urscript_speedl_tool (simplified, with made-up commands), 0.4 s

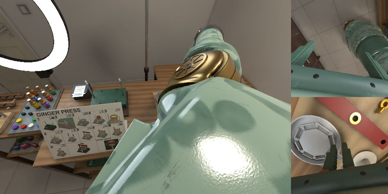R 211 672 540, 0 100 1, 83 0 -56, 13. L -274 630 -314, 1 100 0, 45 -1 89, 110. Base. Head -63 51. Camera 1570, 0 77 63, 100 0 0

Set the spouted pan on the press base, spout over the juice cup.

right: speedl(in_tool([0.003, 0.002, 0.022, 0.00, -0.01, 0.11]), a=5)
right: rq_move(226)
left: speedl(in_tool([0.000, 0.000, 0.000, 0.00, 0.00, 0.00]), a=5)
left: rq_move(0)
set_base([0.000, 0.000, 0.000])
set_head([0.00, 0.00])
